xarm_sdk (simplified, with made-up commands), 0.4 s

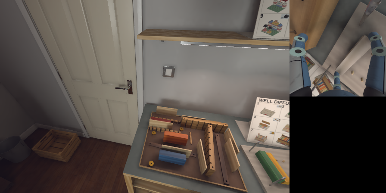R 489 -589 918, 3 -37 -93, -8 92 -37, 142, tips 0 -88 144, 79 42 143, -78 41 143. Base. Camera 55 229 1574, 78 18 -60, 22 -98 0
arm.set_servo_cartesian([489.4, -588.9, 917.9, -158.1, -0.2, -175.2])
arm.set_gripper_position(850)
arm.move_thumb(0.0, -87.5, 144.0)
arm.move_index(78.6, 41.8, 143.2)
arm.move_middle(-78.3, 41.4, 143.5)
base.move(0.0, 0.0, 0.0)

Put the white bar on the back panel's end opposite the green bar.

arm.set_servo_cartesian([489.5, -588.8, 915.9, -158.0, -0.2, -175.2])
arm.move_thumb(0.0, -88.4, 143.5)
arm.move_index(65.8, 40.2, 148.0)
arm.move_middle(-65.6, 40.0, 148.2)
